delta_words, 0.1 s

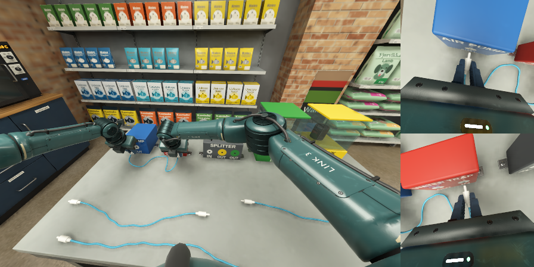R -104 442 471, 4 91 42, 100 0 -8, 13. L -334 443 494, 3 91 42, 100 1 -10, 13. Base. Camera 495, 0 56 83, 100 0 0

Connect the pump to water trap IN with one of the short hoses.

R right 2 away 15 tipaway 0 close 13 L right 2 up 1 away 15 tipaway 1 cw 1 close 12
